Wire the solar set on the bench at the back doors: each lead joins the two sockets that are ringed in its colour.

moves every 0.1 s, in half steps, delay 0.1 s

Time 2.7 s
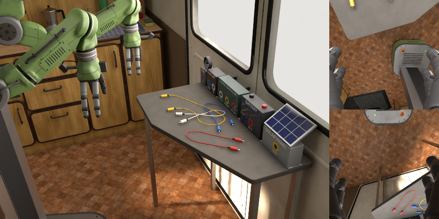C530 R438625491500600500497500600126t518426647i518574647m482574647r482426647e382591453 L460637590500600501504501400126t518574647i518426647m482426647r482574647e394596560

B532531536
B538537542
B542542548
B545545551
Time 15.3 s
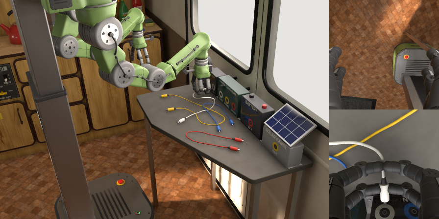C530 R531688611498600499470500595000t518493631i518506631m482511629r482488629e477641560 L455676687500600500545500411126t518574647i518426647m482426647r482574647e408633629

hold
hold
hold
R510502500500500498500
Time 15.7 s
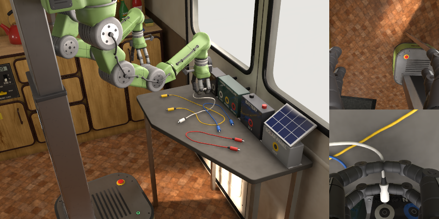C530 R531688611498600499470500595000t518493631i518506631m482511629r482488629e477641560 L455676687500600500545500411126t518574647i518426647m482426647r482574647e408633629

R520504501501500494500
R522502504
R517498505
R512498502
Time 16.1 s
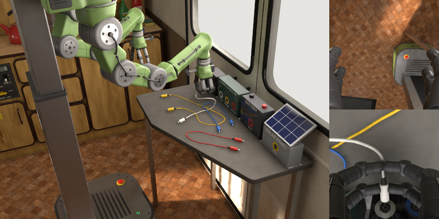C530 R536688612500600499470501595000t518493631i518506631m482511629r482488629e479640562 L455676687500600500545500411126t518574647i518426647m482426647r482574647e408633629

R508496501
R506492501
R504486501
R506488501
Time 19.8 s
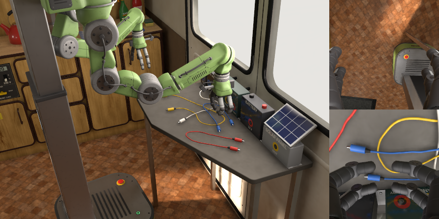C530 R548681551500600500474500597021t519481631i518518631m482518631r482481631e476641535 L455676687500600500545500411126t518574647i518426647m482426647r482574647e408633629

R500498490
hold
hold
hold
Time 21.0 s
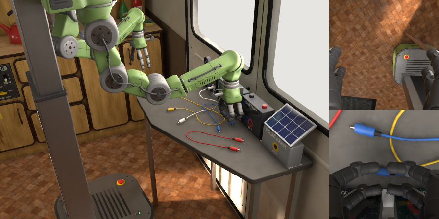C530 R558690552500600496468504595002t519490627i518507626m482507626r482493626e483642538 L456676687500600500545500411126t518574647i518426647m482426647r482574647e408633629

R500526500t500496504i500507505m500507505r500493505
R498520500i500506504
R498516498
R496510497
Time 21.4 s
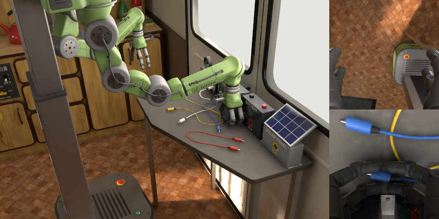C530 R558695552501600497468504595011t519486631i518513630m482513630r482487630e483644538 L455676687500600500545500411126t518574647i518426647m482426647r482574647e408633629

R492504497
R481500493r500499500
R472500487500498500500
R473500477502496500500m500501500
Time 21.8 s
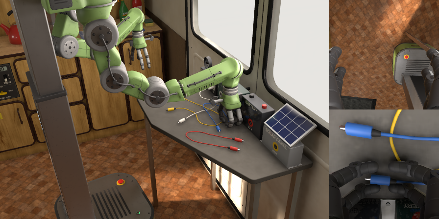C530 R555695551501600497468503595013t519485631i518514630m482514631r482486631e480645537 L455676687500600500545500411126t518574647i518426647m482426647r482574647e408633629

R478502470504492501500
R484500463504488501500
R486500459504488503500
R488500464502488502500
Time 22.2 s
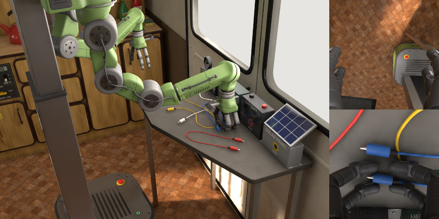C530 R551695544500600500461500592013t519486631i518515631m482515631r482486631e476647533 L455676687500600500545500411126t518574647i518426647m482426647r482574647e408633629

R490500472500492500500
R500500486498502500500
R514500498498512500500
R521500505500516500500
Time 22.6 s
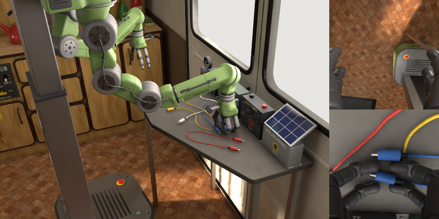C530 R552695540500600499462501592013t519486631i518515631m482515631r482486631e476646532 L455676687500600500545500411126t518574647i518426647m482426647r482574647e408633629

R523498508500514500500
R515490505500508500500
R504482501500504498500t500497500i500503500m500502500r500497500
R494470501500512498500t500492500i500508500m500508500r500492500
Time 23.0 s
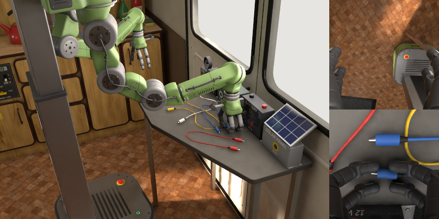C530 R555694541500600500468500595014t519485631i518515631m482515631r482485631e480645533 L456676687500600500545500411126t518574647i518426647m482426647r482574647e408633629

R485462504500524500500t500490500i500510500m500510500r500490500
R479460505500542500500
R477464506500558500500
R478470511500566500500
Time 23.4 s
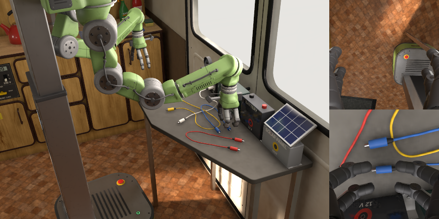C530 R551686542501600500498501600033t519475631i518524631m482524631r482476631e478644533 L455676687500600500545500411126t518574647i518426647m482426647r482574647e408633629

R482474513500568500500
R483478516502568502500e495488505
R487482516502568502500
R491488517500570500500
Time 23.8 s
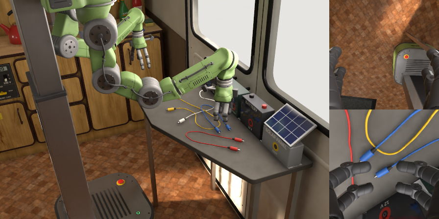C530 R548681546500600500548500588034t519475631i518525631m482525631r482475631e476643534 L455676687500600500545500411126t518574647i518426647m482426647r482574647e408632629

R497496516500570500500
R504496515500568500500
R506498515500568500500
R506498511500560500500
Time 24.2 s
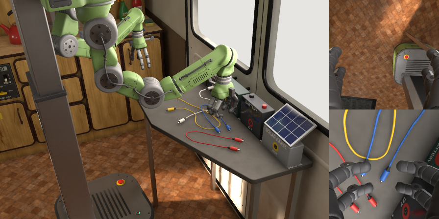C530 R549680549500600499585500552034t519475631i518525631m482525631r482475631e478645535 L455676687500600500545500411126t518574647i518426647m482426647r482574647e408633629

R507498507500548500500
R504498503500526500500
hold
hold
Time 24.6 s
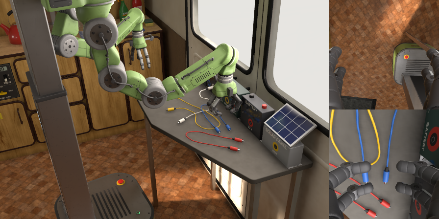C530 R550680550499600499595501532034t519475631i518525631m482525631r482475631e480645536 L455676687500600500545500411126t518574647i518426647m482426647r482574647e408633629

R501516496508500503500t500504500i500497500m500497500r500503500
R506532491513502506500t500506500i500495500m500495500r500505500
R508542487517502509500i500495500m500495500r500505500e512508486
R508546489517500509500t500503500i500495500m500495500r500505500e510502485
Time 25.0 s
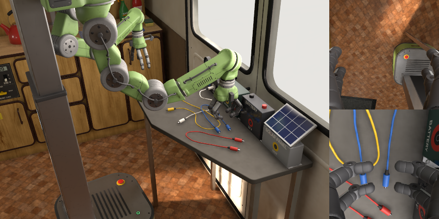C530 R551686549495600507595503531025t519480631i518521631m482521631r482479631e481647534 L455676687500600500545500411126t518574647i518426647m482426647r482574647e408633629

R503542492511500506500t500498499i500499499m500499499r500501499e504504490
R499534496t500501498i500495497m500495497r500505497
R498522500t500506496i500488494m500489494r500512494
R498510500t500511494i500482491m500483491r500517491
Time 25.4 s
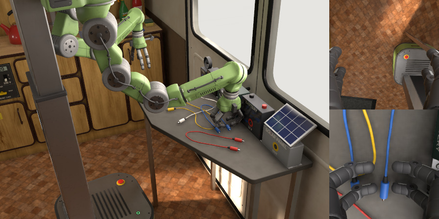C530 R552694548492599512595504531017t519482629i518515628m482515628r482485628e482648532 L455676687500600500545500411126t518574647i518426647m482426647r482574647e408633629

R498502500t500512495i500483492m500483492r500517492
R498500500t500509497m500484493r500515493
Rt500504500i500495499
Rt500501501i500499501m500489495r500511496
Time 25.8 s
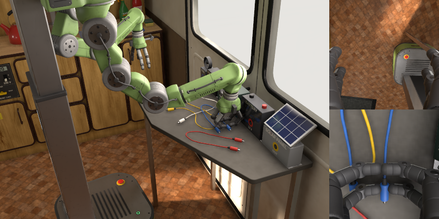C530 R552695549492599512595503531000t519491626i518504624m482513628r482488628e481648532 L455676687500600500545500411126t518574647i518426647m482426647r482574647e408633629

Rt500496502i500504503m500495498r500505499
Rt500493504i500510505m500501501r500499502
Rt500494503i500509504r500499501
Rt500501499i500499499m500494497r500506497
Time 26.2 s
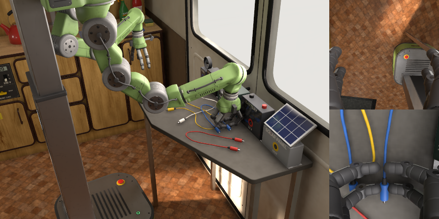C530 R552694549492599512595503531010t519485630i518511629m482513629r482487629e481648532 L455676687500600500545500411126t518574647i518426647m482426647r482574647e408633629

Rt500508495i500488493m500487493r500514493
Rt500510493i500485490m500484490r500516490
Rt500507496i500490494m500484491
Rt500502499i500496498m500486492r500513492
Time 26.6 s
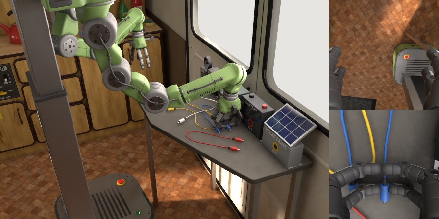C530 R552695549492599512595504531000t519491626i518504625m482512628r482488628e481648533 L455676687500600500545500411126t518574647i518426647m482426647r482574647e408633629

Rt500498502i500502502m500492497r500507497
Rt500494504i500507504m500498500r500501500
Rt500493504i500510505m500501501r500499501
Rt500497501i500504502m500497499r500503499
Rt500505496i500493495m500490494r500511494
Rt500511493i500485490m500484490r500516490
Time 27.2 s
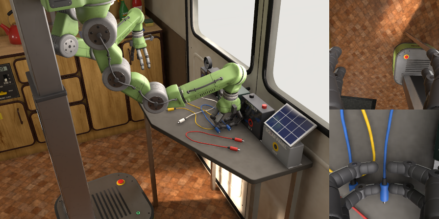C530 R552695549492599512595504531009t519485629i518511629m482513629r482487629e481648533 L455676687500600500545500411126t518574647i518426647m482426647r482574647e408633629

Rt500509495i500488492
R498492502t500506497i500491494m500481488r500518488
R493466505500494500500t500502500i500496498m500486493r500513493
R490440515500488500500t500498502i500501501m500492496r500508496
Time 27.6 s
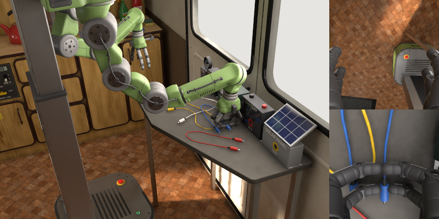C530 R551694549492599512595504532000t519492625i518504624m482512628r482488628e481647533 L455676687500600500545500411126t518574647i518426647m482426647r482574647e408633629

R481426527500478500500t500494504i500507504m500498500r500502500
R475428545500466500500t500493504i500509505m500501501r500499501
R470442562498452502500t500499500i500501501m500494497r500506497
R466454575498442502500t499509494i500488491m500483489r500517489
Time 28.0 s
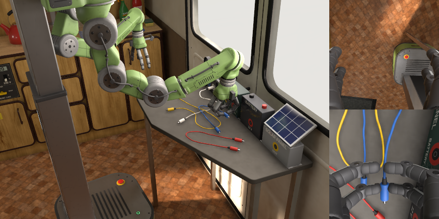C530 R547679556491599510586503551009t519486629i518510629m482513630r482487629e481638537 L455676687500600500545500411126t518574647i518426647m482426647r482574647e408633629

R465464581498438500500t499516489i500478483m500476482r500524482
R464472583500438500500t500512492i500483487m500476482
R468480586500440500500t501506497i500489493m500479485r500521486
R470488588500440500500t501503499i500493496m500483489r500516490
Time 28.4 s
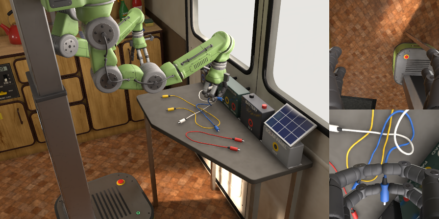C530 R539672574487599503554505584000t518492625i518504624m482513629r482488629e479630545 L455676687500600500545500411126t518574647i518426647m482426647r482574647e408633629

R473494589500444498500t500498501i500499499m500489493r500510494
R475500589500446498500t500494503i500505502m500495497r500505498
R475502589500448498500t500491504i500511504m500501500r500499500
R475506589500448498500t500494503i500509504m500499500r500500499
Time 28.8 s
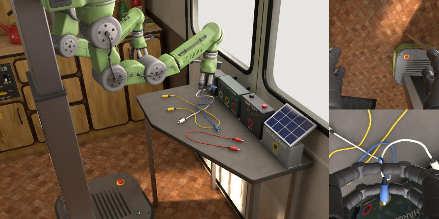C530 R534672593488599496515505599002t519488627i518506626m482513629r482488629e479627555 L455676687500600500545500411126t518574647i518426647m482426647r482574647e408633629

R478512588500450498500t500505497i500494496m500488493r500511493
R478522586500454498500t500517490i500478486m500476484r500523485
R479536580502460498500t500519489i500475483m500476483r500524484
R479546568502468498500t500498506i500505507m500503506r500497506
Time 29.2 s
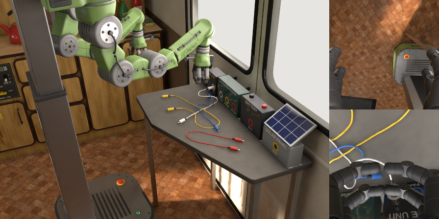C530 R529675613491599492478506597000t519492625i518504624m482506625r482494625e480628566 L455676687500600500545500411126t518574647i518426647m482426647r482574647e408633629

R483550544502480498500t499498505i500502506m500500505r500499505
R487542520502492498500t499499504i500501505r500500504
R493522505t500503501m500497501r500502502
R496506497502500500500t500504500r500503500
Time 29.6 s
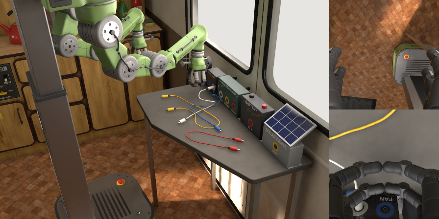C530 R526685621493599491466506594000t518491630i518506631m482507631r482493631e479631570 L455676687500600500545500411126t518574647i518426647m482426647r482574647e408633629

R501500496t500502499i500496498m500496498r500504498
Rt500508494i500486490m500486490r500514490
Rt500504497i500491495m500492495r500508495
Rt500501499i500497498m500497498r500503498e497454495
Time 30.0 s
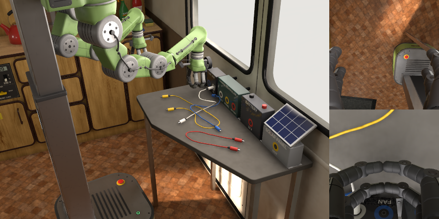C530 R526685621493599491466506594000t519493630i518504630m482506630r482495630e479631570 L455676687500600500545500411126t518574647i518426647m482426647r482574647e408633629

Ri500498499r500502499e497452495
Rt500501499e497452495
R499498496t500501499m500497498
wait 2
R496474489500504500500r500502498
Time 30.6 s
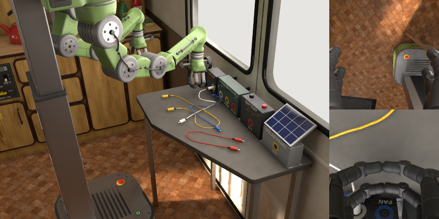C530 R526685621493599492466506594000t519492630i518505630m482506631r482494630e479631569 L455676687500600500545500411126t518574647i518426647m482426647r482574647e408633629

R491452478500512498500t500498500i500501499m500501499r500499499
R493454456502528498500t500490501i500511500m500510500r500490500
R494468434502542498500t500484502i500519501m500518500r500482501
R499480419502552498500t500485501i500519501m500518501r500482501
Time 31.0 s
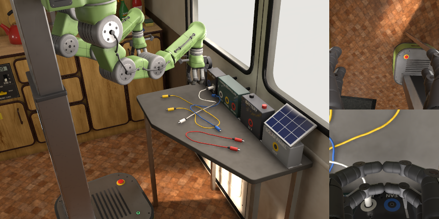C530 R525678615493600494480505598008t519486631i518510630m482511630r482489630e476631563 L455676687500600500545500411126t518574647i518426647m482426647r482574647e408633629

R502490415500554498500m500512500
R504494415500556498500t500497499m500505500r500495500
R506494416501556496500i500502500
R508496414501554496500
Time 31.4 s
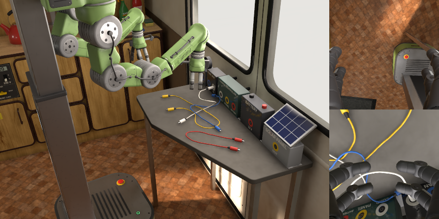C530 R526675597494600498520503598036t519474631i518526631m482526631r482474631e471636551 L455676687500600500545500411126t518574647i518426647m482426647r482574647e408633629

R510500414498552498500
R514504413498552498500t500501500i500499500m500499500r500501500
R518508414498550498500
R522512414498546498500
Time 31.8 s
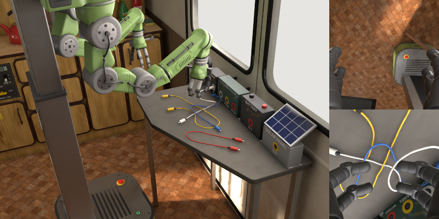C530 R529675579496600501556501583035t519475631i518525631m482525631r482474631e467639542 L455676687500600500545500411126t518574647i518426647m482426647r482574647e408633629

R524514417498544498500
R526514415497542495500
R526514417497540495500
R519512430498534498500
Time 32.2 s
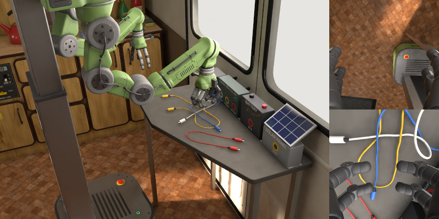C530 R534679561499600501580501560034t519475631i518525631m482525631r482475631e467644536 L455676687500600500545500411126t518574647i518426647m482426647r482574647e408633629

R515508448498526498500
R509504471498514500500
R502500490498504500500
hold
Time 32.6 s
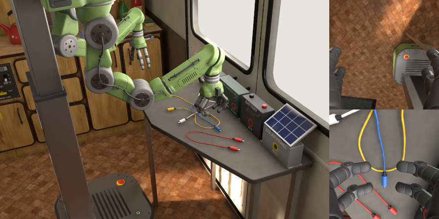C530 R537680551499600500589500546034t519475631i518525631m482525631r482475631e468645534 L455676687500600500545500411126t518574647i518426647m482426647r482574647e408633629

hold
hold
hold
R498500502
hold
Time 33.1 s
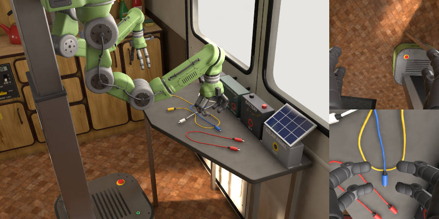C530 R537680551500600500589500546034t519475631i518525631m482525631r482475631e467645534 L455676687500600500545500411126t518574647i518426647m482426647r482574647e408633629

hold
hold
R504516490500502500500t500504500i500495500m500495500r500505500
R507534481e501514494
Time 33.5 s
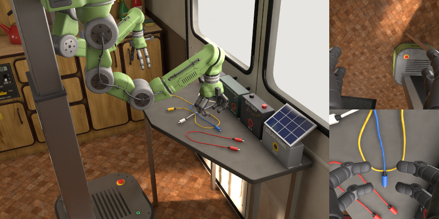C530 R538682551500600500589500546032t519476631i518524631m482524631r482476631e468646534 L455676687500600500545500411126t518574647i518426647m482426647r482574647e408633629

R510546477t500504500e495512493
R510552477t500502499i500495498m500495498r500505498
R507546483t500499500i500499500m500499500r500501500
R503536492t500500499i500497499m500497499r500503499
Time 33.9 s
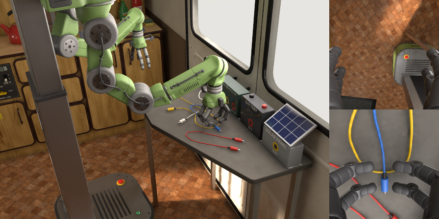C530 R540692547499600500589501546023t519480630i518519630m482518630r482481630e467650533 L455676687500600500545500411126t518574647i518426647m482426647r482574647e408633629

R498524498t500505497i500491496m500491496r500509496
R498512498t500504500i500496500m500496500r500504500
Rt500504501i500497501m500497501r500503501
Rt500503502i500498503m500503503r500497503
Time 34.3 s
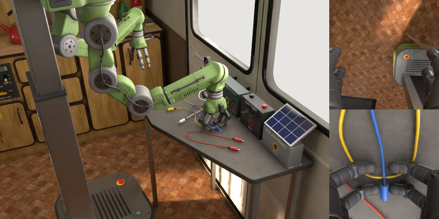C530 R540696547500600500589500546014t519483630i518514629m482514629r482486629e467651533 L455676687500600500545500411126t518574647i518426647m482426647r482574647e408633629

Rt500503501i500497501
Rt500504501i500496501
Rt500505500i500495500
Ri500495500r500499500
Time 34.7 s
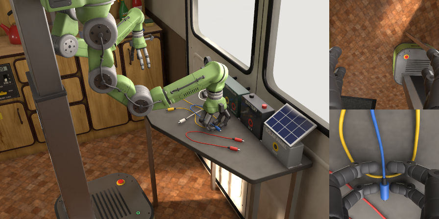C530 R540695547500600500589500546006t519488631i518510630m482516630r482484631e467651533 L455676687500600500545500411126t518574647i518426647m482426647r482574647e408633629

Rt500504500i500495500
Rt500503500i500495500
Rt500503500i500495500
Rt500504500i500495500
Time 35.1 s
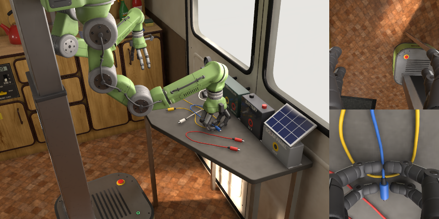C530 R540695547500600500589500546000t519491631i518506631m482516631r482484630e467651533 L455676687500600500545500411126t518574647i518426647m482426647r482574647e408633629

Rt500500499i500498499m500499500r500501500
Rt500505496i500491494m500491496r500509496
Rt500510492i500483488m500483491r500516491
Rt500514491i500480485m500481488r500519489
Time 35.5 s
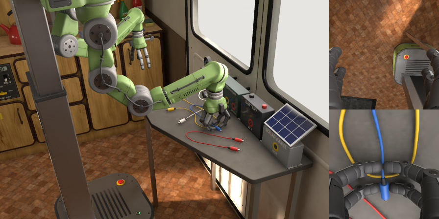C530 R540696547500600500589500546000t519491630i518505630m482512629r482487629e467651533 L455676687500600500545500411126t518574647i518426647m482426647r482574647e408633629

hold
Ri500480486
hold
hold
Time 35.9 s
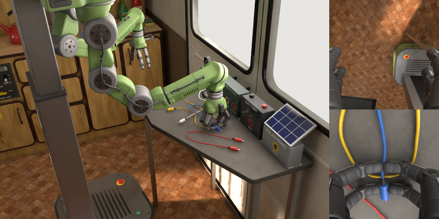C530 R540696546500600500589500546000t519492630i518505630m482511628r482488629e467651533 L455676687500600500545500411126t518574647i518426647m482426647r482574647e408633629

Rm500483490
hold
hold
hold
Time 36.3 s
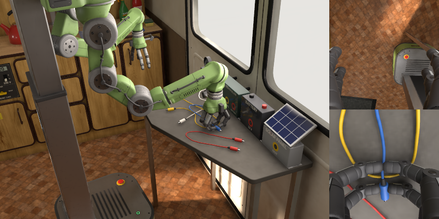C530 R540695546500600500589500546000t519492630i518505630m482511628r482488629e467651533 L455676687500600500545500411126t518574647i518426647m482426647r482574647e408633629

Rr500518490
R498498502t500515490i500477483m500481488r500520488
R492480511500494500500t500518486i500473477m500476483r500525483
R484456522500486500500i500472476m500475482r500525482
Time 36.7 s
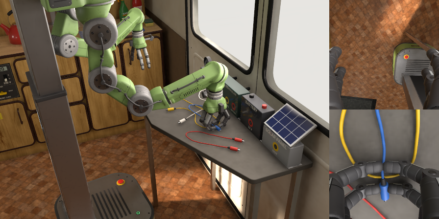C530 R539694547500600500588501547000t519492630i518505631m482511628r482488629e466651533 L455676687500600500545500411126t518574647i518426647m482426647r482574647e408633629

R476444539500480500500t499519485
R467444555500474500500
R463454569500468500500
R461466577502464502500i500472476r500525482
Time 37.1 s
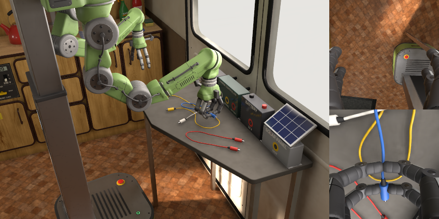C530 R533683559500600499578500563000t517494630i518503630m482511628r482488628e464646536 L455676687500600500545500411126t518574647i518426647m482426647r482574647e408633629

R461474579502464502500
R463478579502464500500i500473477
R467484578502464500500
R472490574500464502500
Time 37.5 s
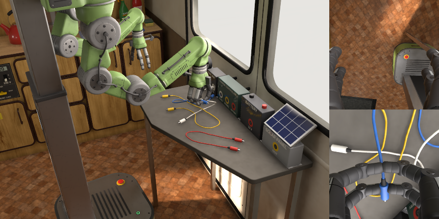C530 R525678576500600500558500582000t517494630i518503630m482511628r482488628e462642540 L455676687500600500545500411126t518574647i518426647m482426647r482574647e408633629

R476494573502464502500
R480496572502464500500
R483498570502462500500
R483500570502462500500
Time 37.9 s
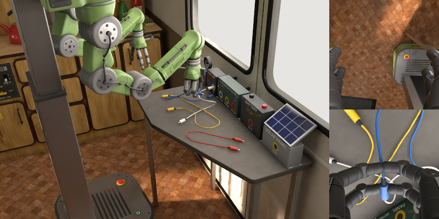C530 R521678592499600499533501595000t517494630i518503630m482511628r482488628e464640547 L455676687500600500545500411126t518574647i518426647m482426647r482574647e408633629

R485500570502464500500
R486500573502464500500
R489502579502464500500
R493506584502466500500
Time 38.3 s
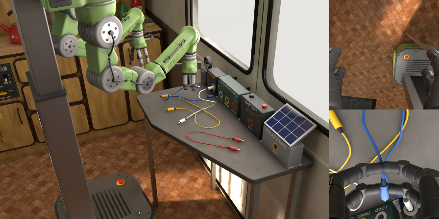C530 R518678609498600499506501600000t517494630i518503630m482511628r482488628e468639556 L455676687500600500545500411126t518574647i518426647m482426647r482574647e408633629

R500510587502468500500
R506514590502470500500
R508516588502472500500
R511516583502476500500
